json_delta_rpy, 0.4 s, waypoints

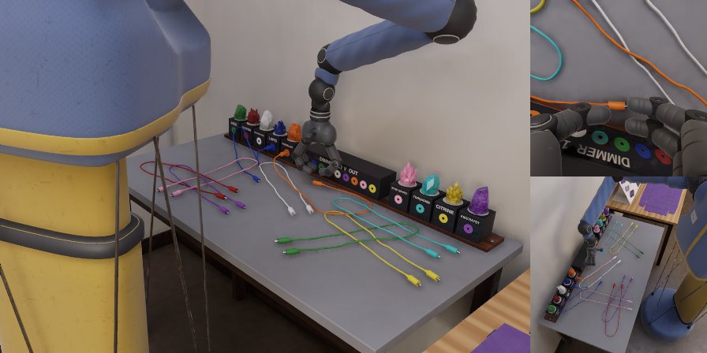R 687 -292 44, 1 0 -100, 21 98 0, 18, tips 0 -21 158, 15 20 160, -15 19 160. Base. Camera -837 -649 723, 86 30 -41, 34 -94 2

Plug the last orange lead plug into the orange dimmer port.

{"arm": {"position": {"x": 26.2, "y": 15.4, "z": -20.9}, "rotation": {"roll": -1.5, "pitch": -6.9, "yaw": 0.0}, "thumb": {"thumb_x": 0.0, "thumb_y": 0.1, "thumb_z": 0.0}, "index": {"index_x": 0.0, "index_y": 0.6, "index_z": -0.3}, "middle": {"middle_x": 0.0, "middle_y": -0.3, "middle_z": -0.1}}}
